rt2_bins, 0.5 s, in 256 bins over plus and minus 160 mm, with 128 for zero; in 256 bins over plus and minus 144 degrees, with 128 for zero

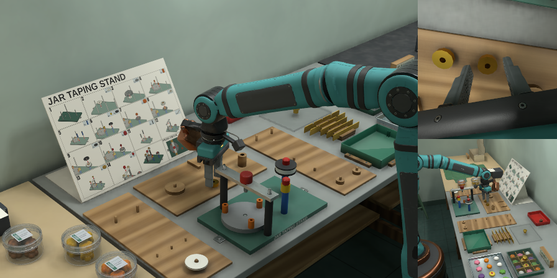R 711 -18 22, 0 0 -100, -20 98 0, 46. Base. Camera -201 1247 997, 52 -71 -48, -81 -59 0

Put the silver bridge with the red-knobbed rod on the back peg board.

0 108 138 220 128 128 121 148 128 128 128
